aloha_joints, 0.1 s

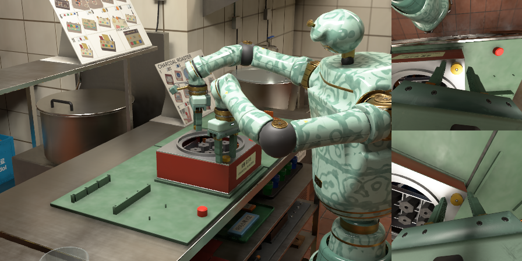R joints 116 53 -104 101 132 -105 81, 506 -282 985, 0 0 -100, -1 -100 0, 49. L joints 95 15 -76 97 134 -130 -107, 466 26 988, -1 1 -100, 81 58 0, 49. Torso joints 276. Base. Camera 760 1456 1567, -13 -94 -32, -99 14 -1
[1.657, 0.267, -1.333, 1.686, 2.332, -2.268, -1.868, 0.45, 2.019, 0.920, -1.816, 1.769, 2.297, -1.832, 1.412, 0.45, 0.276, 0.000, 0.000, 0.000]

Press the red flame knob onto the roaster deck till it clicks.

[1.673, 0.268, -1.331, 1.690, 2.342, -2.272, -1.869, 0.45, 2.035, 0.922, -1.816, 1.769, 2.315, -1.847, 1.417, 0.45, 0.276, 0.000, 0.000, 0.000]
